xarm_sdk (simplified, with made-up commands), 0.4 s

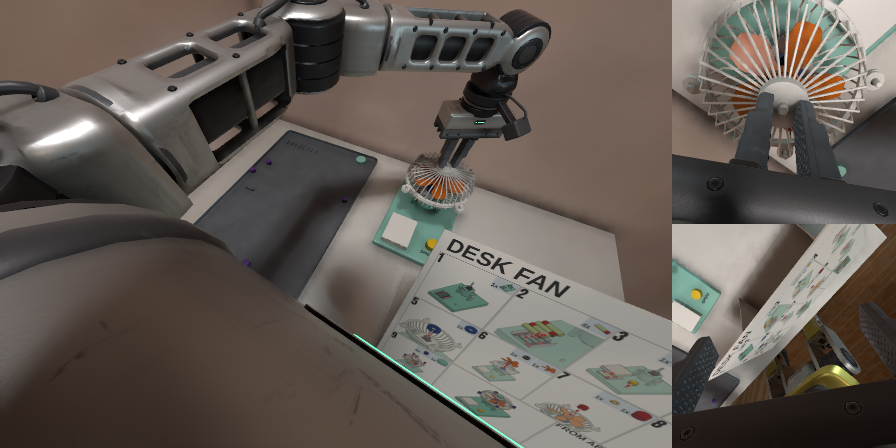R 325 -270 456, 0 0 -100, -58 -82 0, 110. L 550 30 178, 0 0 -100, -56 83 0, 18. Base. Head 32 57. Camera 99 37 513, 46 29 -84, 53 -85 0
right.set_servo_cartesian([325.1, -270.1, 455.8, -179.9, -0.1, -35.4])
right.set_gripper_position(850)
left.set_servo_cartesian([550.1, 30.1, 178.4, 179.9, 0.1, -146.2])
left.set_gripper_position(137)
base.move(0.0, 0.0, 0.0)
head.move(32.1, 57.1)

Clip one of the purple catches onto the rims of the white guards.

right.set_servo_cartesian([325.2, -270.4, 455.9, -179.9, -0.1, -35.4])
left.set_servo_cartesian([543.4, 54.6, 204.4, 179.9, 0.1, -138.6])
left.set_gripper_position(199)
